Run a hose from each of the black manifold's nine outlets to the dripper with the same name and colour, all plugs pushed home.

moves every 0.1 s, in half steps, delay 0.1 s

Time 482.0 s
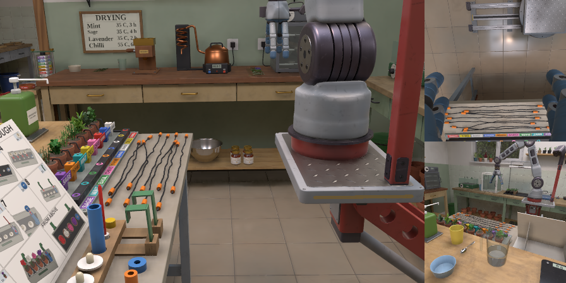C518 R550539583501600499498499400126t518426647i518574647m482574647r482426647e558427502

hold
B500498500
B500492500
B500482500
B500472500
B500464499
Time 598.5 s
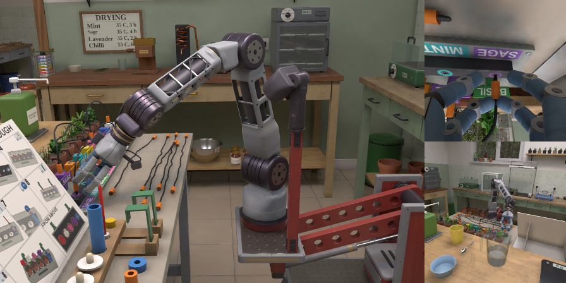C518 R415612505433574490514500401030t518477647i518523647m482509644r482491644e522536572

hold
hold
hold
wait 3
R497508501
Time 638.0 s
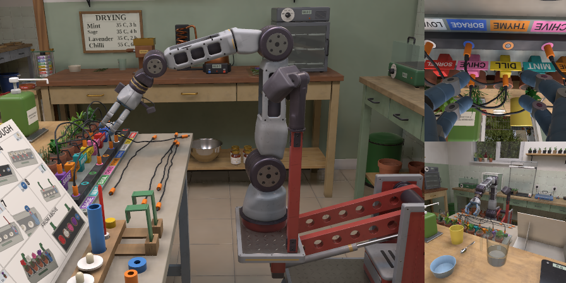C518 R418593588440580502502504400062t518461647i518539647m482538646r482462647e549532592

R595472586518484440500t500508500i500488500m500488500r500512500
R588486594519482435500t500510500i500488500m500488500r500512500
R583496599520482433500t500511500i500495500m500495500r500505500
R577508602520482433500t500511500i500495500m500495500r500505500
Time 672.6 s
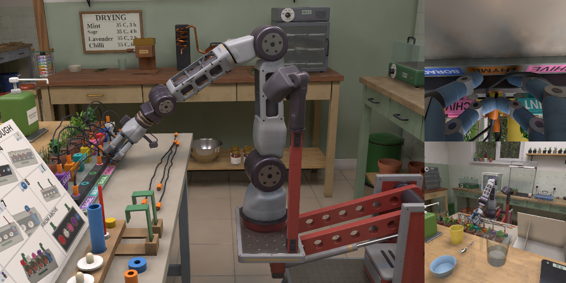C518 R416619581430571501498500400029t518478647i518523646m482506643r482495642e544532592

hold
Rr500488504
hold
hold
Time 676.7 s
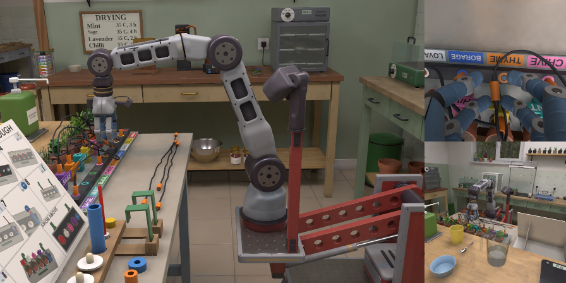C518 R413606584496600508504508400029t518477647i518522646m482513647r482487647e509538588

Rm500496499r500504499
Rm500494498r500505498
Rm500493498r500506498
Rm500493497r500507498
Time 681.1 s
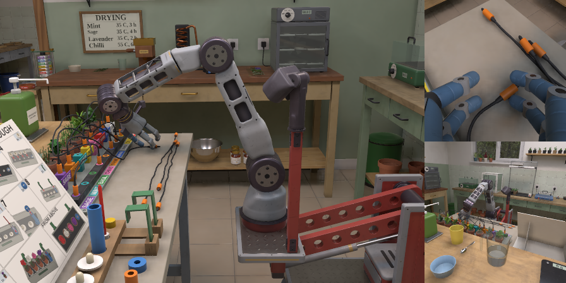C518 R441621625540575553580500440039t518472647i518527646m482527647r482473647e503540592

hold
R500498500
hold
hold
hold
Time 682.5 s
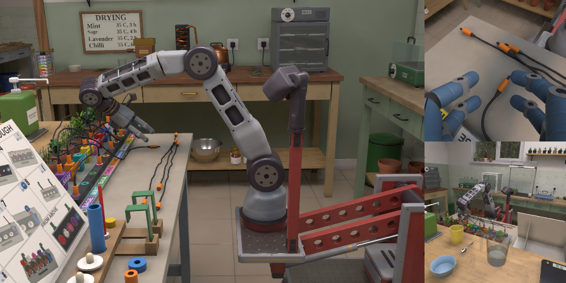C518 R437613622561569540555500416039t518472647i518527646m482528647r482472647e491546594

hold
hold
R505502503500510500500t500502500i500499500m500498500r500502500
R509506505500522500500t500506500i500495500m500495500r500505500
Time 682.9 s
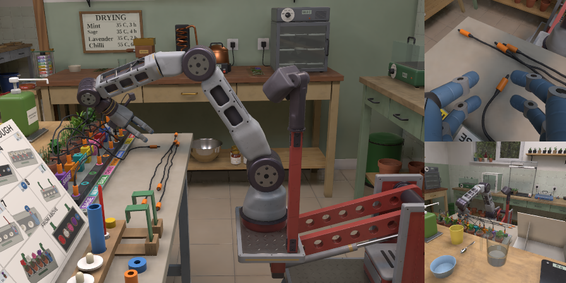C518 R437613622562568539553500415039t518472647i518527646m482528647r482472647e490547594

R510508507500528500500t500509500i500492500m500492500r500509500
R511508506500528500500t500511500i500489500m500489500r500511500
R511510506500526500500t500504499i500494499m500494499r500507499
R511510506500524500500t500517493i500477490m500476490r500524490
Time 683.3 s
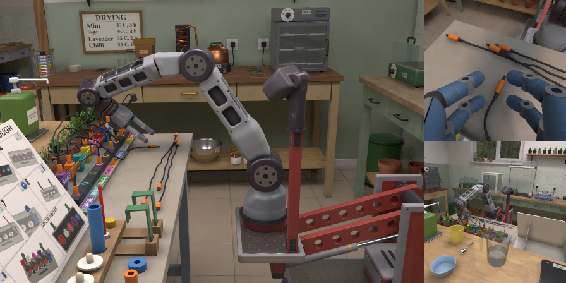C518 R439614622567568528539500408024t518481647i518521646m482521647r482480647e488548597

R508510506500522500500t500502500i500499500m500499500r500502500
R506508506500520500500t500499501i500501501m500501501r500499501
R507508504500518500500t500507498i500489497m500488496r500512496
R507508504500516500500t500498501i500503502m500503502r500496502
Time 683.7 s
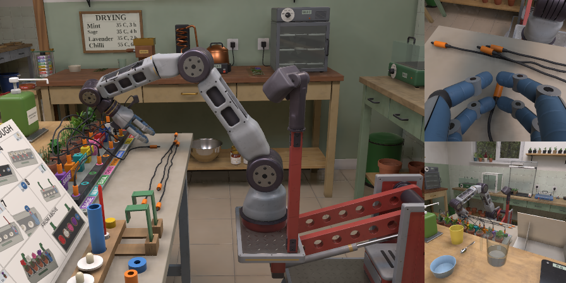C518 R441616623571568516522500402011t518486646i518513645m482513645r482488645e487549600

R505508503500514500500t500505499i500494498m500494498r500507498
R504510502500510500500t500494503i500509504m500508503r500492503
R504516502r500494502
R504522500
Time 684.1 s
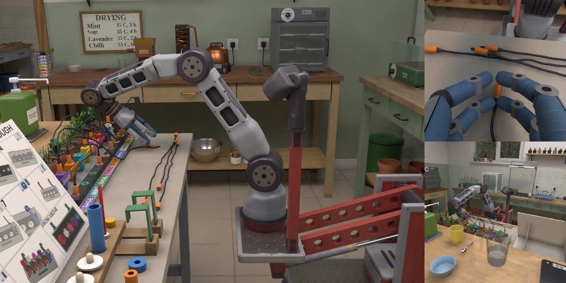C518 R442618624572568511514500401003t518490645i518509644m482509644r482492644e486549602

R504520500
R503516499t500499500
hold
R500504500
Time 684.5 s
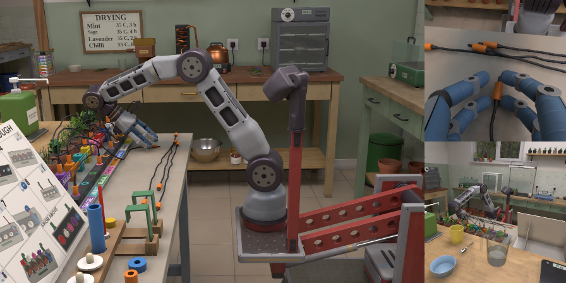C518 R443621624573568510514500401013t518486647i518515647m482515646r482486646e486549602

hold
Rm500500501
hold
Rt500492500i500508500m500481491r500519491
Rm500481491
Rm500482491
Rm500487494r500513494
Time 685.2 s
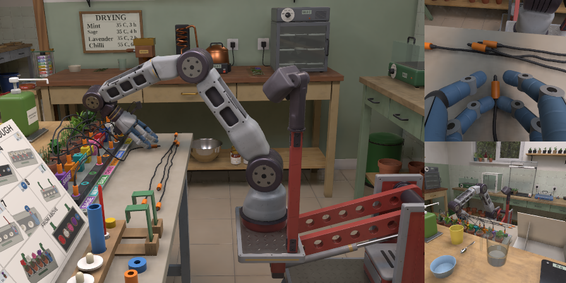C518 R443622624572568510514500401024t518480647i518519647m482509644r482491644e486549602

hold
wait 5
R500486500
R500466496501500503500
R500442487500502513500
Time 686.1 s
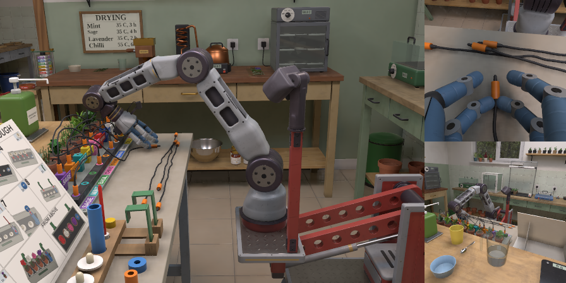C518 R443621624573568510514500401029t518478647i518523647m482509644r482491644e486549602

R499430477498502526500
R499424463496504546500
R497428451496504559500
R496434439497504566500
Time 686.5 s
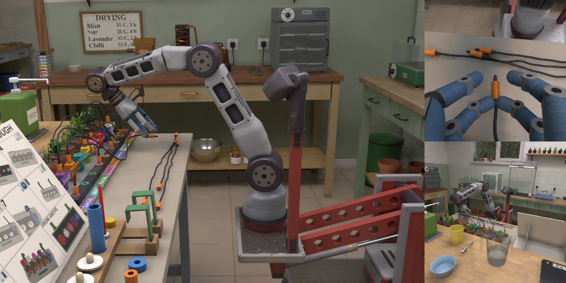C518 R442607618555583508511502401029t518478647i518523647m482509644r482491644e503540598

R490448434497506566500
R485458426496506568500
R480468423496504568500
R472480420496504568500
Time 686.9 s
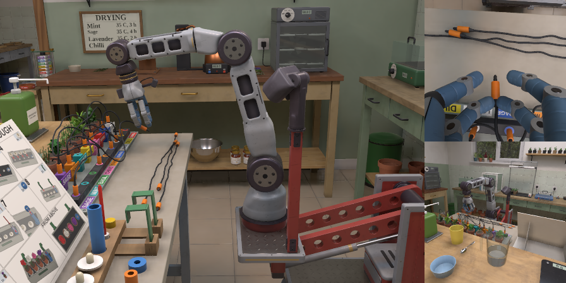C518 R438598604513599505507504400029t518478647i518523647m482509644r482491644e528533593

R465492420494506567500
R457506423494506567500
R452520429496504568500
R445536441495504565500
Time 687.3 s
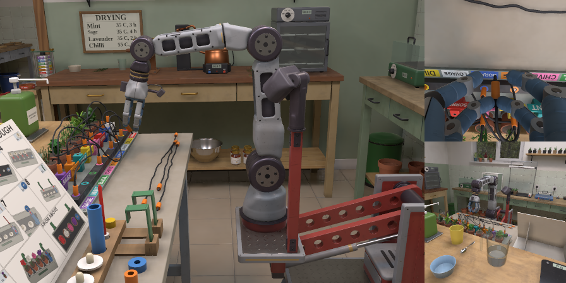C518 R430597589467594502501503400029t518478647i518523647m482509644r482491644e546532592

R444546457496504559500
R451546474498502546500
R465538486497500535500
R480524496499500520500
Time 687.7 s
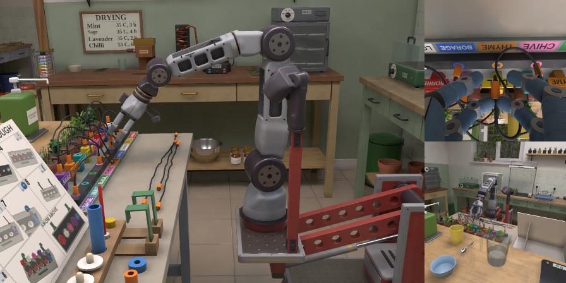C518 R420603581438578502498501400029t518478647i518523647m482509644r482491644e550532593

hold
hold
hold
R497518501
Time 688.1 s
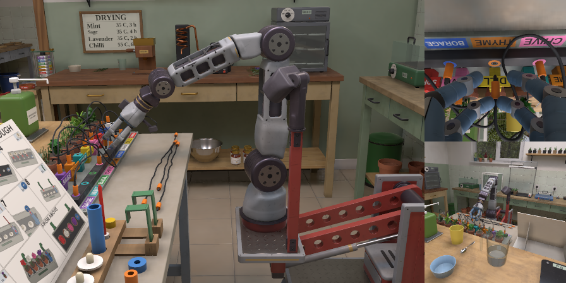C518 R417606580431572501498500400029t518478647i518523647m482509644r482491644e549532593

R495534502
R495536502
R497524501
R500514500
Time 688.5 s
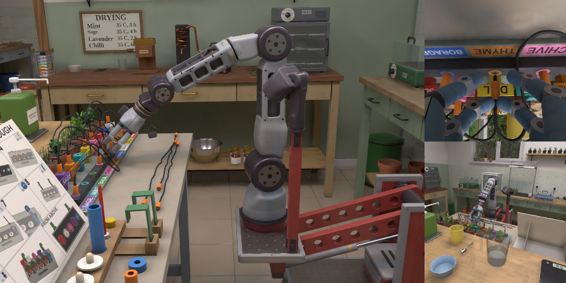C518 R416611581431572501498500400029t518478647i518523647m482509644r482491644e547532592

R500514500
hold
hold
hold
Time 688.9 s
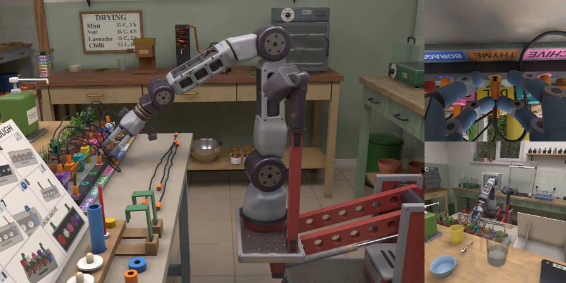C518 R416613581431572501498500400029t518478647i518523647m482509644r482491644e546532592

hold
R500512500
R498518499
R497524501
R499526502
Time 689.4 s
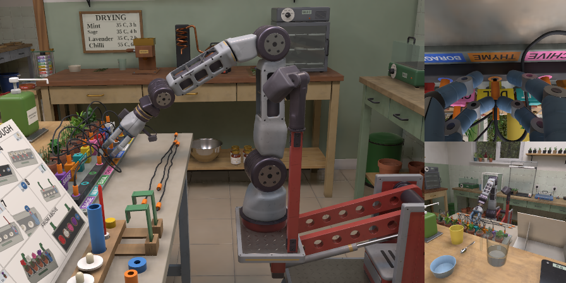C518 R416614580430571501498500400029t518478647i518523647m482509644r482491644e546532592

R500532500
R500536500
R500536500
hold
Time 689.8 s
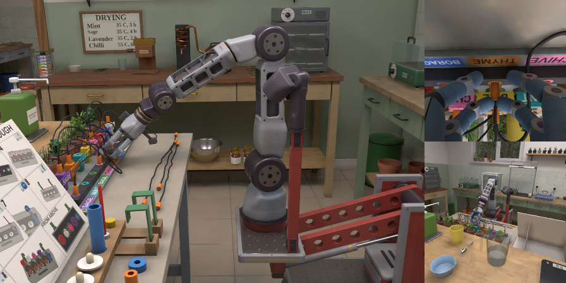C518 R416616581429571501499500400029t518478647i518523647m482509643r482491643e545532592

hold
R499510502
R499496502
R498494499
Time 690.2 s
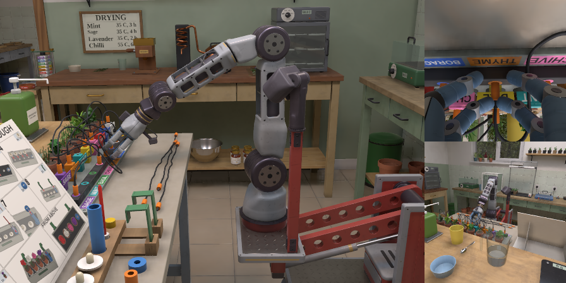C518 R416615581430572501498500400029t518478647i518523647m482509644r482491644e546532592

R498496499499500497500
hold
hold
Rt500502500i500498500m500511502r500489502
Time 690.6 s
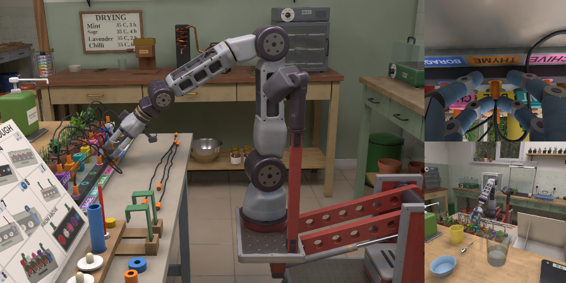C518 R416615581431572501498500400029t518478647i518523647m482509644r482491644e545532592

Rm500515503r500485503
Rm500517503r500483503
Rm500509502r500491502
R503498499m500501500r500499500
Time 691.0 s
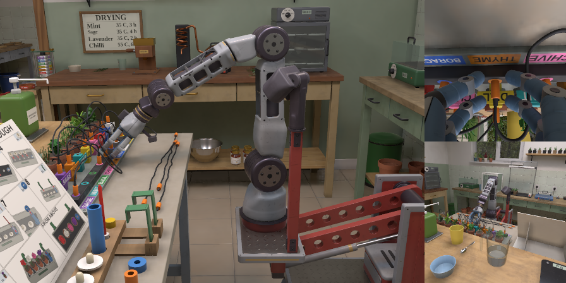C518 R416615581431572501498500400025t518479647i518521647m482522647r482478647e545532592

R513488500m500497500r500503500
R527474496
R545456488496504495500
R560444477490510490500
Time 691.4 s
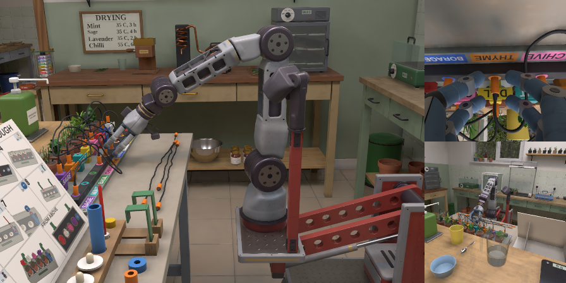C518 R419611580431573501498500400025t518479647i518521647m482521647r482479647e549532592

R568438461481518481500
R568442448472526472500
R565448433462532464500
R560456421456536459500
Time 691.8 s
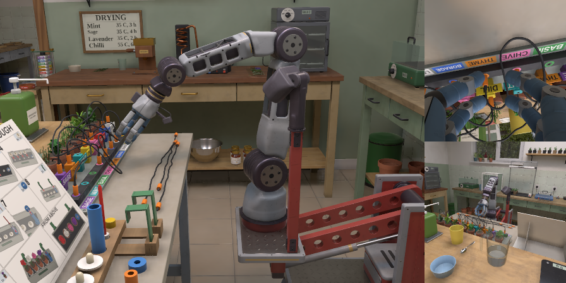C518 R433600572442582499483486402025t518479647i518521647m482521647r482479647e559533595

R553466413455540456500
R549476408454540455500
R541486406454540455500
R536494406454540455500
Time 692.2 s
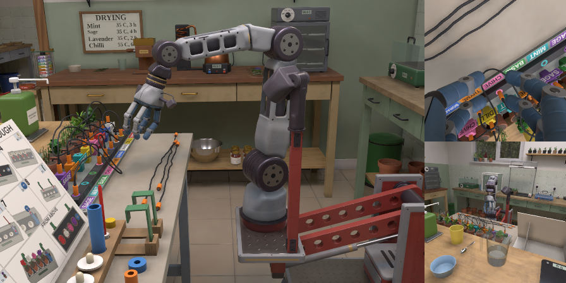C518 R444593554466593485451468419025t518479647i518521647m482521647r482479647e556533596

R530504405454540455500
R526512405454540455500
R520522407454540455500
R519528408454540455500
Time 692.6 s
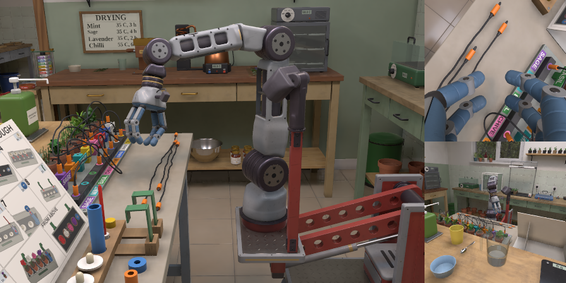C518 R451594535486592463422467447025t518479647i518521647m482521647r482479647e549532594

R516538414454540455500
R511550420453540457500
R506562433456540459500
R503568447459536462500
